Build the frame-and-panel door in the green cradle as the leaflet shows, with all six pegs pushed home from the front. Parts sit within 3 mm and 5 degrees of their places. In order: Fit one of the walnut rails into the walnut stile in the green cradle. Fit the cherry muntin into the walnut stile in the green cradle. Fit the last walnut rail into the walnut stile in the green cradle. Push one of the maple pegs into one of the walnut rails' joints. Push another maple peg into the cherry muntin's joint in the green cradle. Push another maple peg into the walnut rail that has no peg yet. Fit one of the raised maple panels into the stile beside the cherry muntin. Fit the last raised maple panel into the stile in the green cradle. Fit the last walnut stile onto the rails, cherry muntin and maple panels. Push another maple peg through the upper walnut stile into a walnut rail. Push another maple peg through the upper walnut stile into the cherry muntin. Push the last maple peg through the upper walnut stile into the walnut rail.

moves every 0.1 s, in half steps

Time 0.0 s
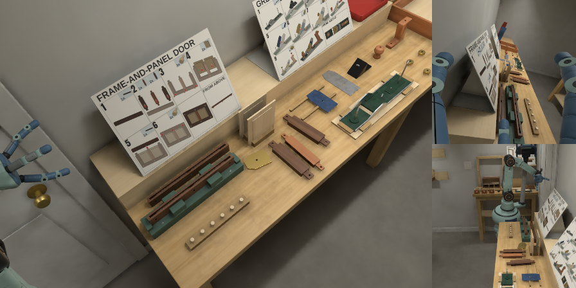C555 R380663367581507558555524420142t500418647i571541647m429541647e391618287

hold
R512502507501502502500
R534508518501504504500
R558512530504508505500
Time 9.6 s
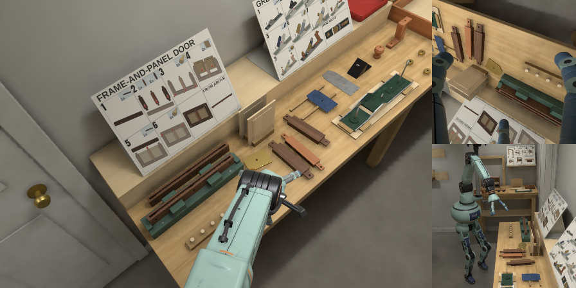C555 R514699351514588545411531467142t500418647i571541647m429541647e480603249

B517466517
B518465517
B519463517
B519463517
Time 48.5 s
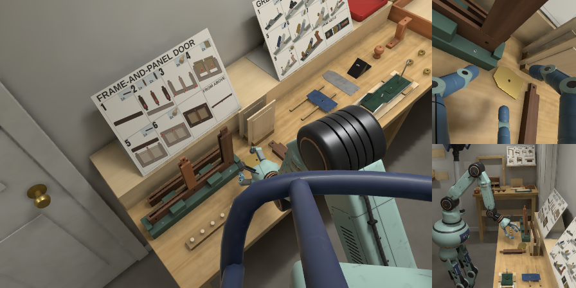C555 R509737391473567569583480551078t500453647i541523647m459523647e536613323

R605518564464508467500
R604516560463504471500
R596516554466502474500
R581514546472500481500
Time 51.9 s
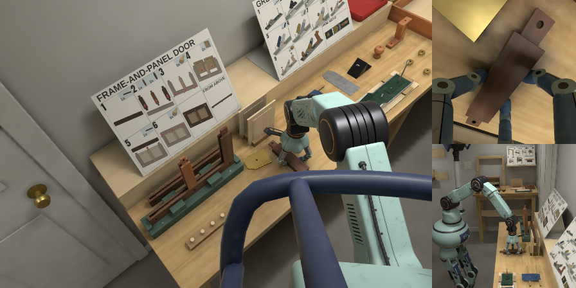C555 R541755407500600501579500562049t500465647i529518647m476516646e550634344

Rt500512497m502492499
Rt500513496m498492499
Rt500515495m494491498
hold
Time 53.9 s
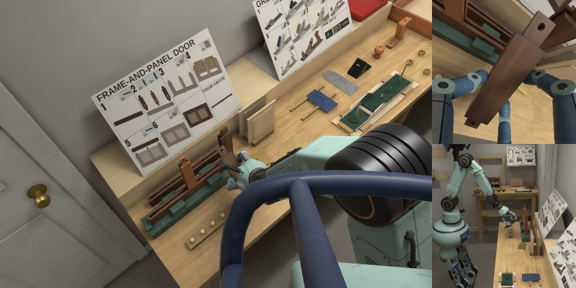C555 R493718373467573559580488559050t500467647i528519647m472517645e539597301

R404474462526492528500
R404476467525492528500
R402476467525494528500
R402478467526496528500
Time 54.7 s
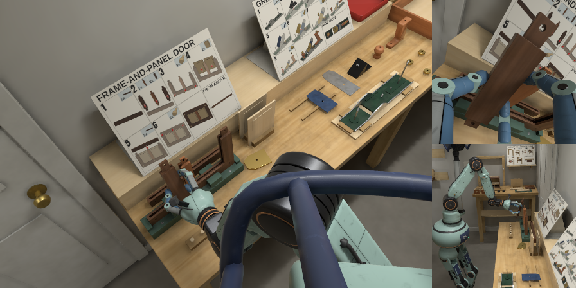C555 R449707360442527577579496561050t500468646i527520647m472517645e513609299

R401496472526498528500
R414510474525500524500
R433524481520500519500
R461532488512500513500
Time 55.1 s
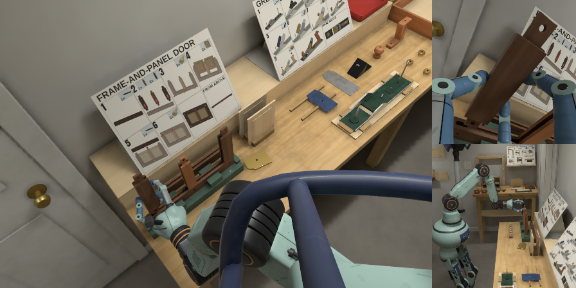C555 R431708355439503580580500561050t500468646i527520647m472517645e495624297

R484532494
R498520499502500501500
R500508500
hold
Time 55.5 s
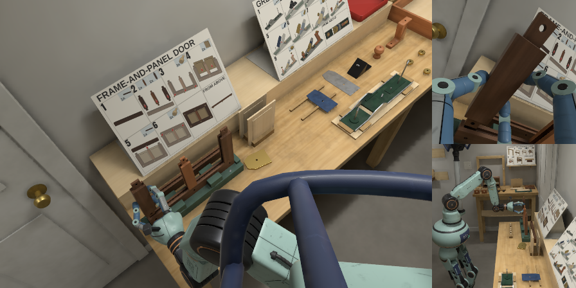C555 R428712354440499580580500560050t500468646i527520647m472517645e491630298

hold
hold
R501502498502498499500
R501504498505498496500
R501504496507500496500
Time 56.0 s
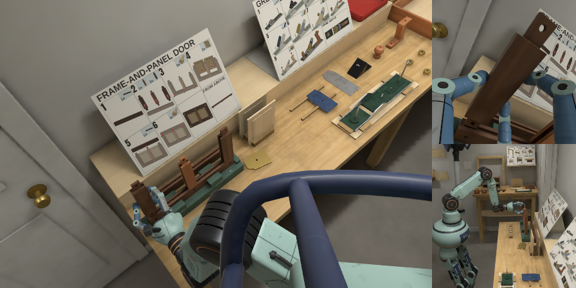C555 R429713354439499579579498561050t500468646i527520647m472517645e491631298

R499504496506500498500
R498506501
R499508504
R499510504
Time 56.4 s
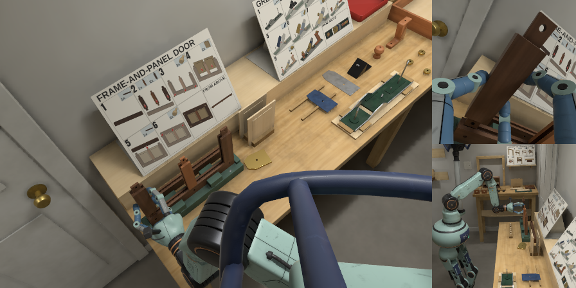C555 R428714354439497579579496561050t500468646i527520647m472517645e490633299

R499510502
R500510500
R501510498
R501510498
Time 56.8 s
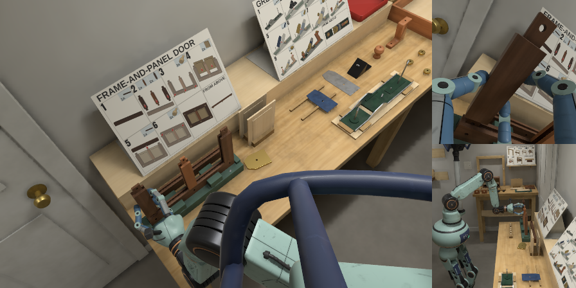C555 R428716354439497579579496561050t500468646i528520647m472517645e489635299

R500512500
R500512500
R500512500
R500510500
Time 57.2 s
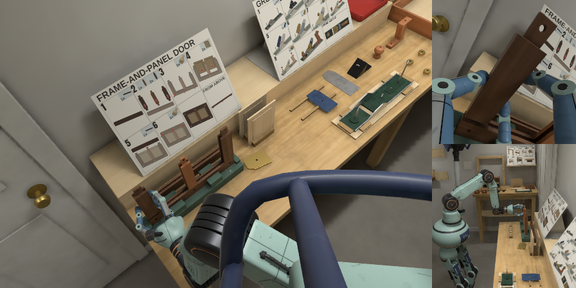C555 R428719354439497579579496561050t500468646i528520647m472517645e487637300

R500510500
R500512500
R502510499
R502506499
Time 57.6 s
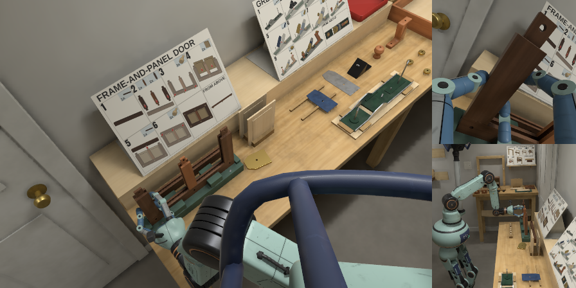C555 R428721354439497579579496561050t500468646i528520647m472517645e486639300

hold
R500502500
R500500500t500501501m500498503
Rm500497503
Rt500502501m500495503
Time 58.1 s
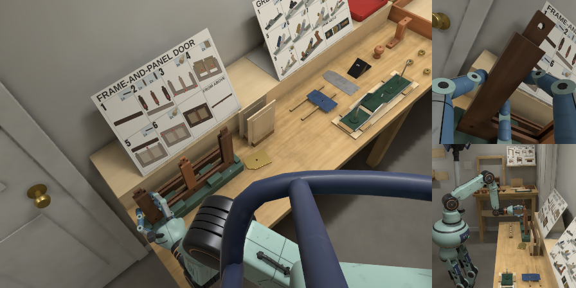C555 R429721353439497579579496561051t500466648i528519647m472517648e486639300

Rt500505500m500494501
Rt500508499m500494499
Rt500510496m498495497
Rt500505499i500499500m499497499
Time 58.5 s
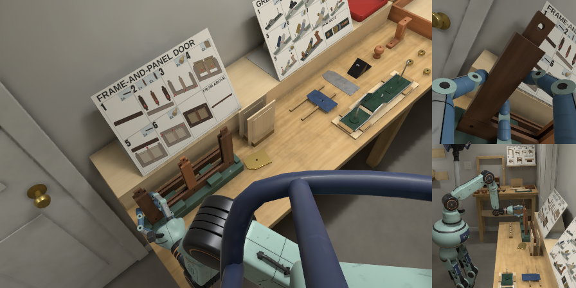C555 R429721353439497579579496561051t500467647i528519647m472517647e487639300

Rt500499500i500499500m500500501
Rt500496501i502500500m499501502
Rt500495500i504501500m497502501
Rt500490499i510504500m488506499
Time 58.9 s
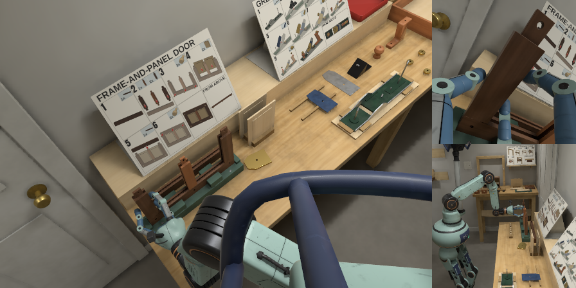C555 R428721353439497579579496561058t500462648i531520647m470518649e486639300

Rt500490499i512505500m487506498
Rt500494499m492504498
Rt500499499i503500499
Rm500500499
Ri499499500
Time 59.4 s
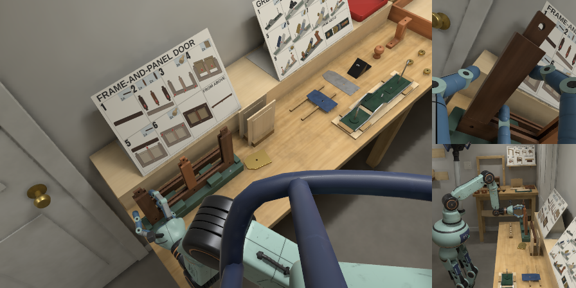C555 R428721353439497579579496561075t500455646i540523647m461523646e486639300

hold
hold
R520500474499498498500t500512500i490494500m510494500
R539502452496496495500i489494500
R543510459483488482500t500512500i489494500m510494500
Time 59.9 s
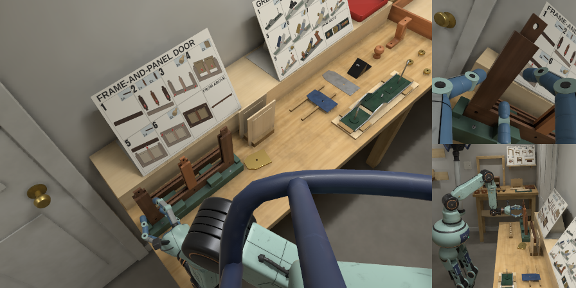C555 R433722347437502577577495563056t500465647i531518647m468518647e487637298

R538520479468480465500t500512500i489494500m510494500
R535524492459474457500t500512500i489494500m510494500
R532526495459472455500t500507500i490494500m510494500
R531528493457474452500t500505500i495497500m505497500
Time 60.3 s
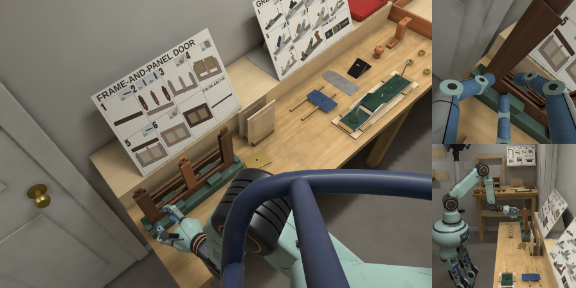C555 R440729344431542559562494578030t500477647i519511647m480512647e501620301

R531530493459476449500t500503500i497498500m504498500
R529528492460478447500t500505498i494496497m505497497
R528528490464482446500t500501500i499499500m501500500
R524522489470488450500m500500501
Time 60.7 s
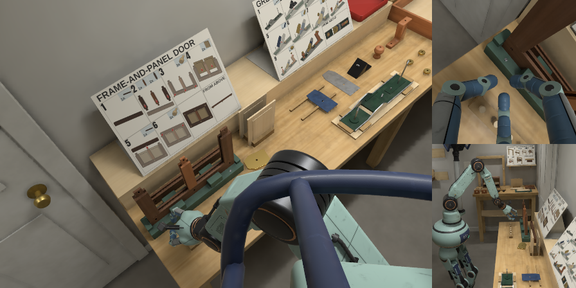C555 R447736341447578533548495588022t500481646i516509646m483510646e513610301

R518518489474492458500i502501501
R517516493479494460500
R519518493476492459500
R520522488473490454500
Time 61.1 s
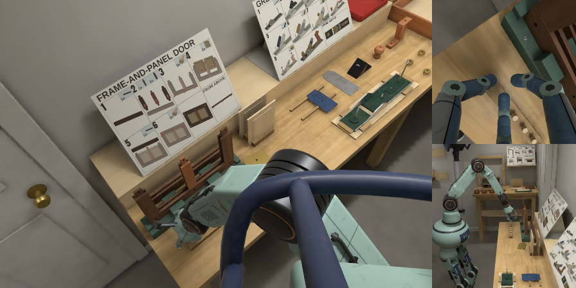C555 R452740339472595515542498591024t500480647i517510647m482510647e513610302

R519520486475490455500
R516516489481494462500
R512512492486496471500
R509510495490496480500
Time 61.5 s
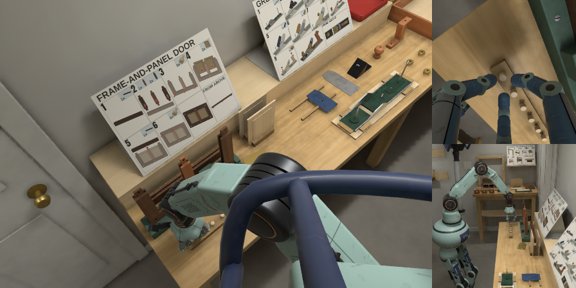C555 R456743336497600501537500593024t500480647i517510647m482510647e508616305

R505506496495498489500
hold
hold
R496508501495500497500
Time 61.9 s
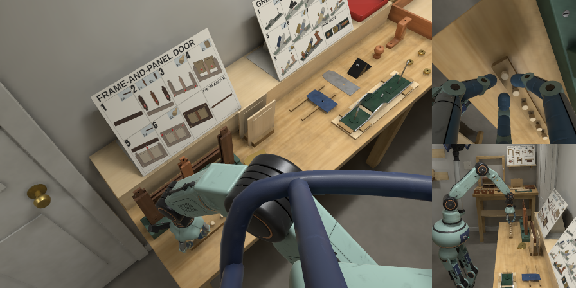C555 R457744336500600500536500593024t500480647i517510647m482510647e506617305

R490516503492500494500
R490520503495500495500
R496520501
R500518500
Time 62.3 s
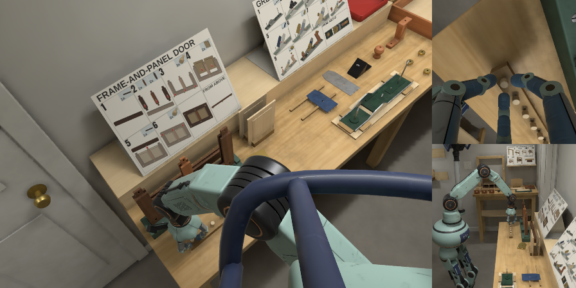C555 R455748336503600496536503593024t500480647i517510647m482510647e503622307

R500514500
R500508500500502500500
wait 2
R500500500
Rt500505500i495497500m505497500
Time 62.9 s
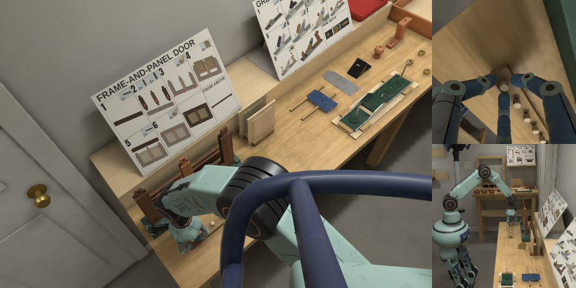C555 R455749336503600496537503593024t500480647i517510647m482510647e503623308

hold
Rt500505500i495497500m506497500
Rt500503499i496498498m505497498
Rt500509496i489494494m511493494
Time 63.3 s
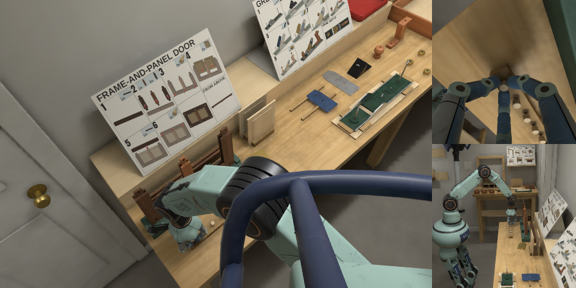C555 R455749336503600496537503593012t500486647i512507647m488507647e503623308

Rt500502499i497498498m504498498
Rt500504498i494497497m507496497
Rt500508496i490494495m511494494
R500496500t500509496i488493494m512493493
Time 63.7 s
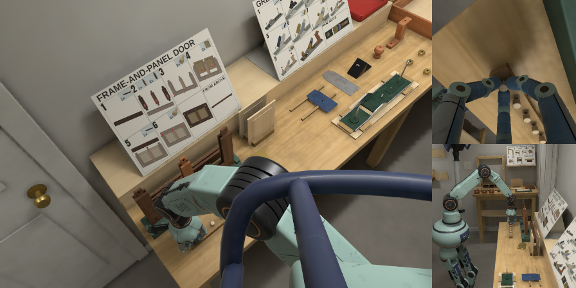C555 R455749336503600496537503593009t500487646i510506646m490506646e503623308

R500480500i489494494
R498466501501498502500
R494470502507498519500t500508496i490495494m510494494
R491484505516498535500t500507497i491495495m510494495
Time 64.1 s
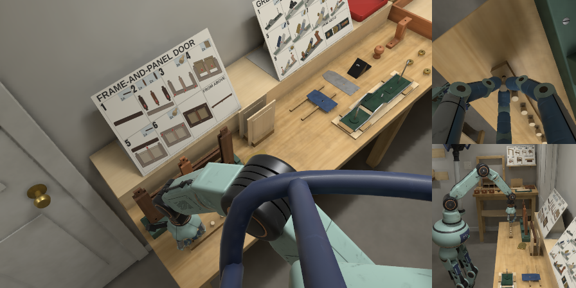C555 R454744336497600498536503593008t500487646i510506646m490506646e506619306

R486494508527496546500m509495495
R480500510537494552500i492495496
R476500511544496552500t500506497
R475500509546498552500i493496496m508495495
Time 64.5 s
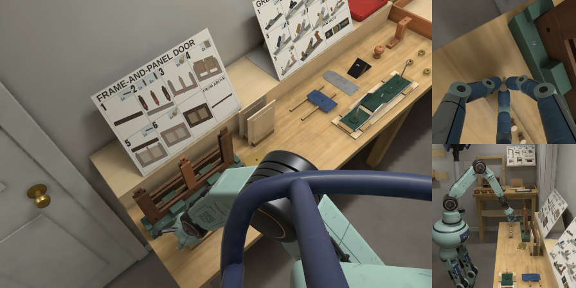C555 R449744339463590522534491594008t500487646i510506646m490506646e510613303

R474502505547500549500i493496496m507496496
R473502501550502546500
R473502499553508541500
R472502497556512538500m508495496
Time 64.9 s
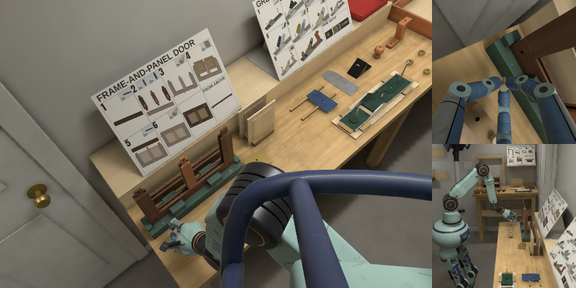C555 R443743341438560551542471586009t500487646i510506646m490506646e501621303

R472504495558516536500
R472504495557516532500
R476504494549516528500
R481506497539514522500
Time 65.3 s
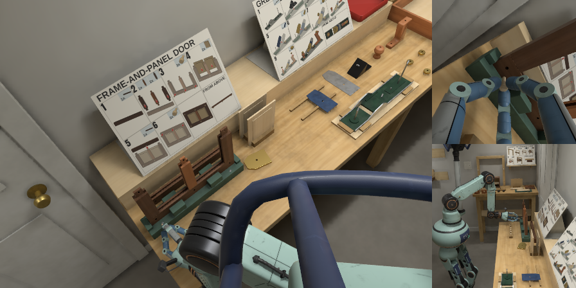C555 R437742341436520574560453565009t500487646i510506646m490506646e483643298

R483510505527510515500
R486512510515504508500
R492508508
R497504503
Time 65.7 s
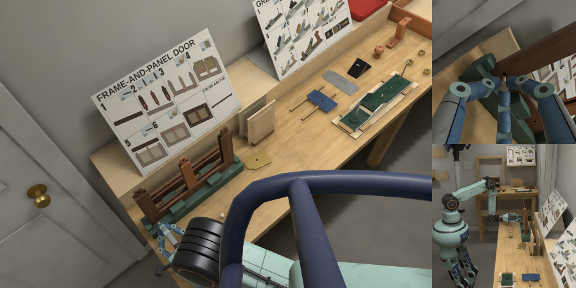C555 R434743343438506579566449556009t500487646i510506646m490506646e479654297

hold
hold
hold
R497500503
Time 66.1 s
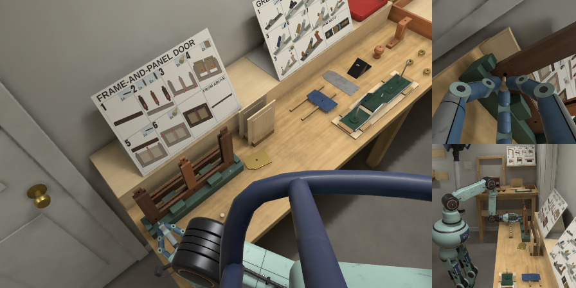C555 R434744343438506578566449556009t500487646i510506646m490506646e479654297

R494498508
R493498510
R493500510
R494500508
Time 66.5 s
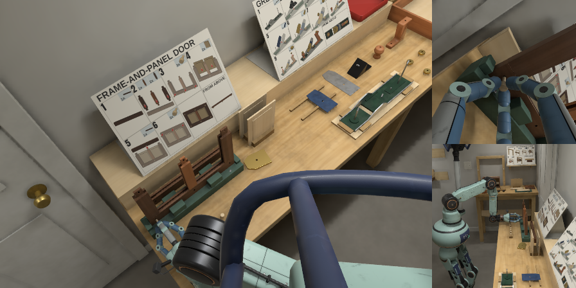C555 R432743345438506579566449555009t500487646i510506646m490506646e479654298

R494502508
R492502508
R491502507
R492502508
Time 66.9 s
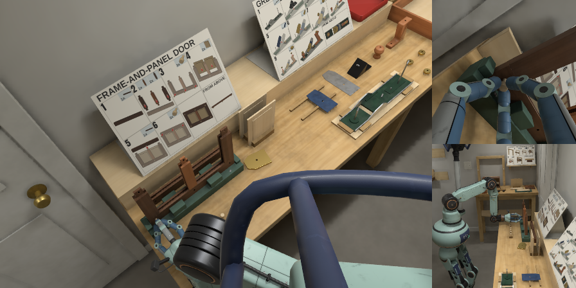C555 R431744347438506579566449556009t500487646i510506646m490506646e479654299

R494500508
R495500505
hold
hold
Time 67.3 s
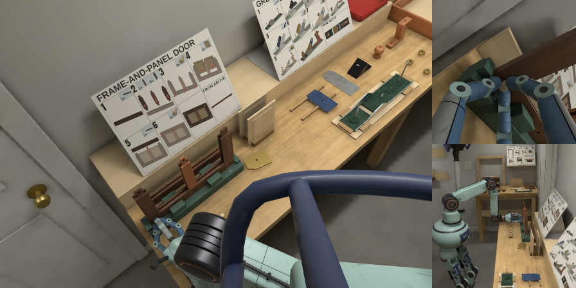C555 R430744348438506579566449555009t500487646i510506646m490506646e480655299

Rt500505498m507495496
Rt500502499i497498498m503498498
R500502500t500499500i501500500m499500500
Rt500498500i502501500m498501500
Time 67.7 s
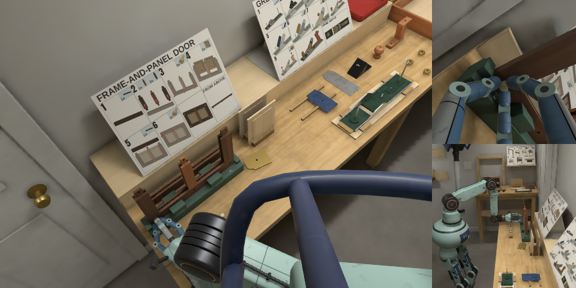C555 R430744348438506578566449556011t500486646i512506646m489507646e480655299

Rt500497500i503502500m497502500
Rt500497500m497501500
Ri501501500
Rt500497501m496500501
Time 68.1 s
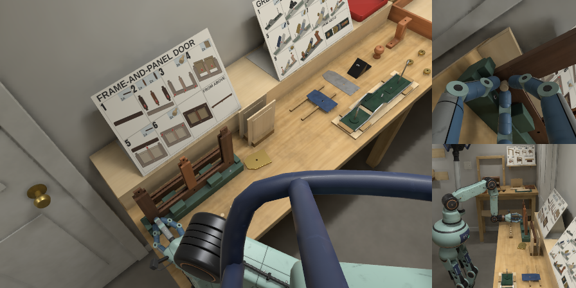C555 R430744348438506578566449556014t500485645i514508646m489508646e480655299

Rt500497501
Rt500496501m495500501
R501502502
Rm495500501
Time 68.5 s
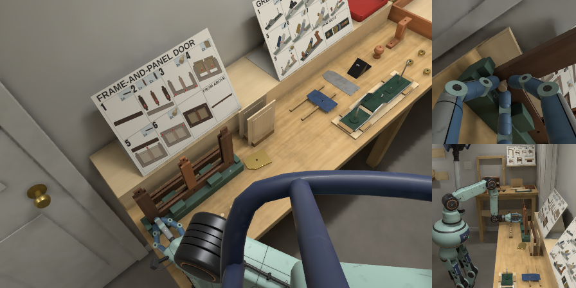C555 R431744348438506578566449556015t500484645i514508646m488508645e480655299

Rm494500502
R503502497t500497501
R506502492m493500502
R509502489t500500501
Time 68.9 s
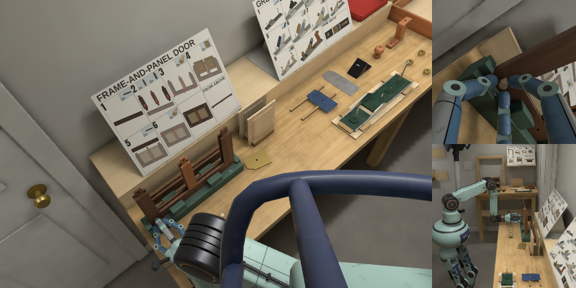C555 R432744347438506578566449556019t500481646i514508646m485509647e479654299

R513500488t500502500
R515494496
R516488506i501500500m501501500
R512488513501502502500i501501500m502501499
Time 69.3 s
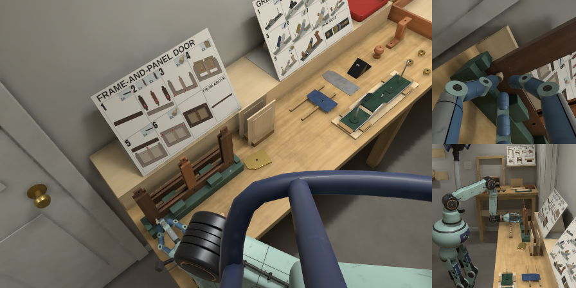C555 R435743347438506579566449556019t500483646i514508646m483509647e480653299

R504492515
R497496511t500499500i501501500
R497498505m501500500
R497498505
